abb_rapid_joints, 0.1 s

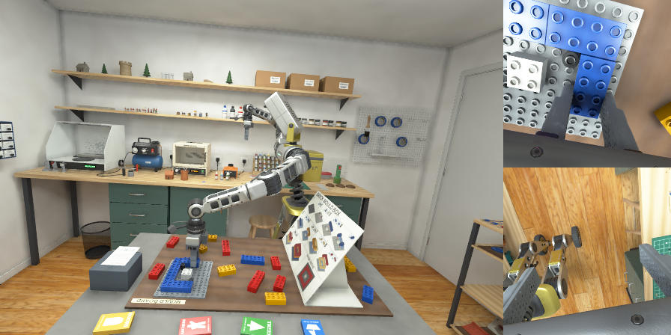R joints 9 127 20 104 -46 105 -156, 295 -359 1283, 0 0 -100, 0 -100 0, 110. L joints 71 53 -90 46 -87 71 -10, 499 506 857, 0 0 -100, -3 -100 0, 30. Torso joints 468. Base. Camera 373 1304 1379, -8 -98 -18, -100 7 7
T_ROB_R: MoveAbsJ [9.0,126.6,19.7,104.5,-45.9,104.7,-155.9], vmax, fine, tool0;
T_ROB_R: g_MoveTo 110.0;
T_ROB_L: MoveAbsJ [70.8,53.5,-90.0,46.0,-87.3,70.8,-9.8], vmax, fine, tool0;
T_ROB_L: g_MoveTo 30.4;
Set_torso [467.7];
Set_base [0.0,0.0,0.0];

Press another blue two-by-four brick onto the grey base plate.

T_ROB_R: MoveAbsJ [8.2,127.2,20.0,104.1,-45.6,104.4,-156.0], vmax, fine, tool0;
T_ROB_L: MoveAbsJ [69.3,51.5,-90.0,42.5,-86.6,69.8,-11.5], vmax, fine, tool0;
T_ROB_L: g_MoveTo 0.0;
